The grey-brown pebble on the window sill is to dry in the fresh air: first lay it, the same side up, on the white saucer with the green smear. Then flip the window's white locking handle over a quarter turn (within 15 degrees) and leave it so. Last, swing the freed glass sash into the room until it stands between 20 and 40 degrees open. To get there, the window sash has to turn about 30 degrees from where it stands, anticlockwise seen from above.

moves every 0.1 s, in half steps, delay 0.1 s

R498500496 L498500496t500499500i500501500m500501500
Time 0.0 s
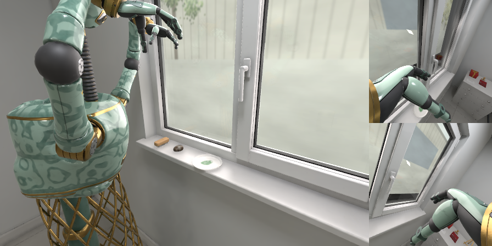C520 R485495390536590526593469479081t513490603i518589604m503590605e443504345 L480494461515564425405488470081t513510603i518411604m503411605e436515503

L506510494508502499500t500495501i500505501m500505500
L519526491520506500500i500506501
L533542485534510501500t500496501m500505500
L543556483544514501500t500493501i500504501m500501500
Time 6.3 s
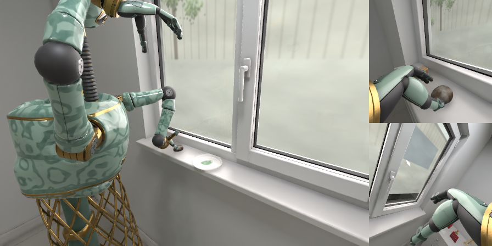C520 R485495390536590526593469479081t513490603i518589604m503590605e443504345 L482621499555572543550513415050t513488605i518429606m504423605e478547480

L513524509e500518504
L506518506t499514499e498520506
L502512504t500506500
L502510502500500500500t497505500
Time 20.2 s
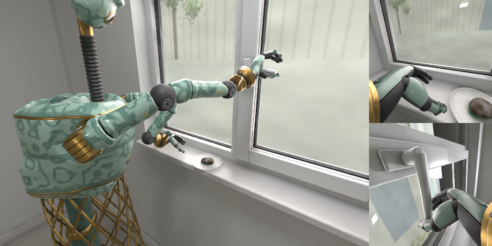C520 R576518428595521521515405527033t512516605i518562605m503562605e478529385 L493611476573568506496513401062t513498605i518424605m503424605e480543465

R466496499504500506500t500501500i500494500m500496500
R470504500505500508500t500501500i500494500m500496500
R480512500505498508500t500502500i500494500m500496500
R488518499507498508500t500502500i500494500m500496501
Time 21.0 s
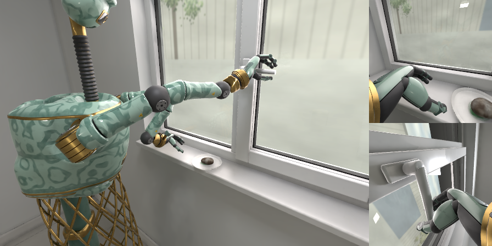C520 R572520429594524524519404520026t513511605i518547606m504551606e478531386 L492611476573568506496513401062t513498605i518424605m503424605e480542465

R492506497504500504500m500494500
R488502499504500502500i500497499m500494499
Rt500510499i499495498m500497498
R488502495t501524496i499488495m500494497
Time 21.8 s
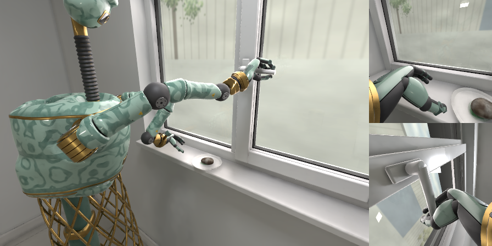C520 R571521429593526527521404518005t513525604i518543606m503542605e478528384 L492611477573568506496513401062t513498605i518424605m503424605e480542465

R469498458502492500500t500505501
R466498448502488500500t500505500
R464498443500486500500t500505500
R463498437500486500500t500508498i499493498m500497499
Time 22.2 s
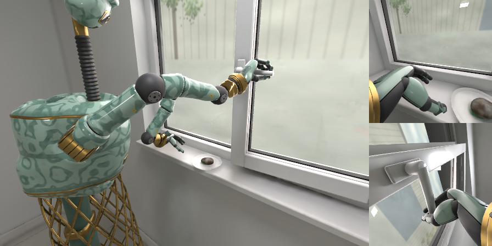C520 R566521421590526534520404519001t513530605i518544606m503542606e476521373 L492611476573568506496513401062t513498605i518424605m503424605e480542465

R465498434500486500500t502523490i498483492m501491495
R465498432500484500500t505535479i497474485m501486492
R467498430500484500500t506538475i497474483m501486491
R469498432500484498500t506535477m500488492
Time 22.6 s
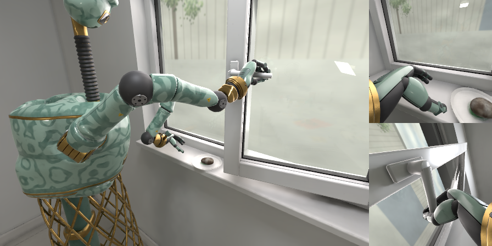C520 R560522409586526543518404521000t513534603i518540605m505539604e471518357 L492611476573568506496513401062t513498605i518424605m503424605e480542465

R471494434500484498500
R473492438500486500500
R478492448500488500500t508532478i497478485
R481492457500490500500i497479486
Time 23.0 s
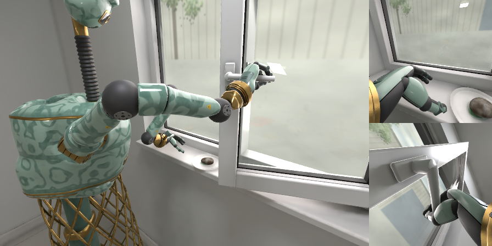C520 R555522395581526553516404523000t511537602i517536603m504537603e467520343 L492611476573568506496513401062t513498605i518424605m503424605e480542465

R483494467500492500500
R484494475500494500500
R487494483498494500500
R487494489i497479485
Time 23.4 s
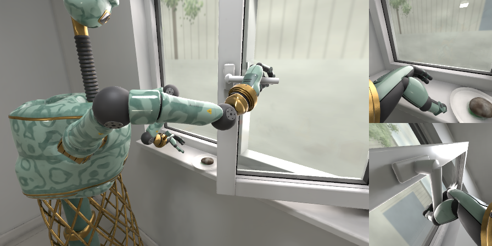C520 R553522385577525559514404523000t511538602i517536603m504537603e465522338 L492611476573568506496513401062t513498605i518424605m503424605e480542465

Rt507532478
R490496501
hold
Ri497479486
Rt507531480i497480487m501491494
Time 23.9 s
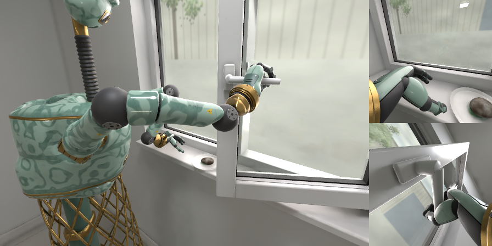C520 R553522384576525559513404524000t511538602i517535603m504537603e464522338 L492611476573568506496513401062t513498605i518424605m503424605e480542465

R490494501t505519490i499492495m500501499
R488494501t502489502i501517503m499523503
R488494499t501467502i503537503m498532503
R486496499t501463502i503535502m500531502
R490502499t500471499i500524499m501520499
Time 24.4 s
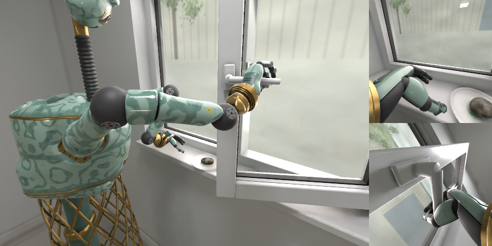C520 R552521384576525560513404524016t512526604i518552606m502556606e464522337 L492611476573568506496513401062t513498605i518424605m503424605e480542465

R496504500t500489499m501509499
R500504502t501499500i498503499
R498502500
R492500499
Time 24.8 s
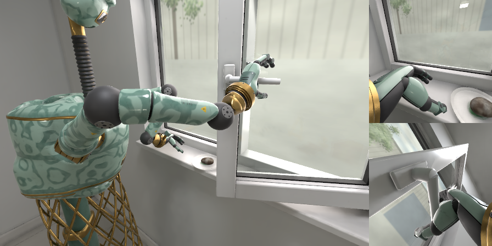C520 R550521383576526559513404524062t512501604i518576606m503575605e464522337 L492611476573568506496514401062t513498605i518424605m503424605e480542465

R486496497t500501500
R481494491t500501500
R477496482
R472498470
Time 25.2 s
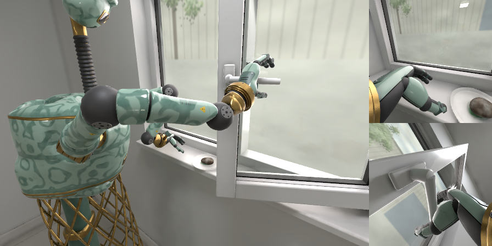C520 R550521382576526559514404524061t513502604i518576606m503575605e461522335 L492611476573568506496513401062t513498605i518424605m503424605e480542465

R469502458
R464510449
R460516443
R462522447
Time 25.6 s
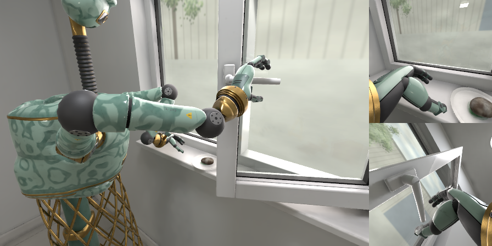C520 R543521372576526559514404524061t513503604i518576606m503576605e455523329 L492611476573568506496513401062t513498605i518424605m503424605e480542465

R469528458e482524475
R478528476e491522483
R485524487e499516490
R492514497
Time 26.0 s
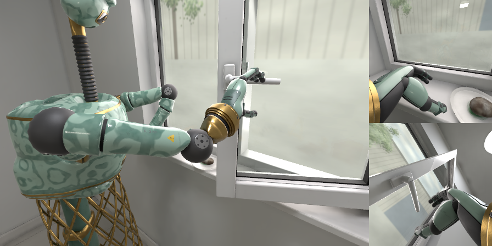C520 R537527362576526559513404524061t513503604i518576606m503576605e449527323 L492611476573568506496513401062t513498605i518424605m503424605e480542465

R494504502
hold
hold
hold
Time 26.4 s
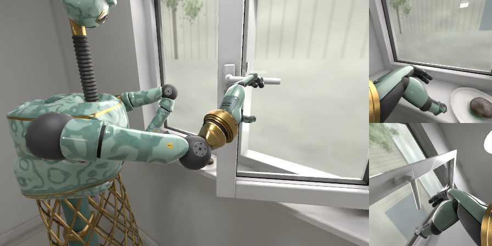C520 R536529361576526559514404524061t513503604i518576606m503576605e448528322 L492611476573568506496513401062t513498605i518424605m503424605e480542465

hold
hold
hold
hold
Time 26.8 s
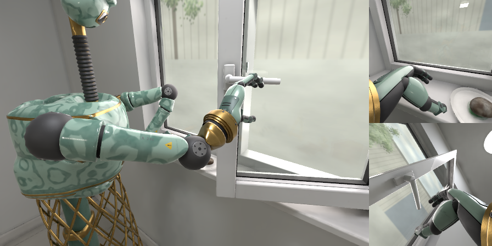C520 R536529361576526559514404524061t513503604i518576606m503576605e448528322 L492611476573568506496513401062t513498605i518424605m503424605e480542465

hold
hold
hold
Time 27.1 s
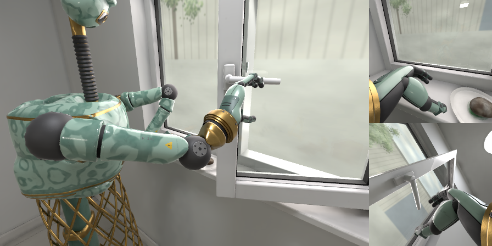C520 R536529361576526559514404524061t513503604i518576606m503576605e448528322 L492611476573568506496513401062t513498605i518424605m503424605e480542465

hold
hold
hold
hold
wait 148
done
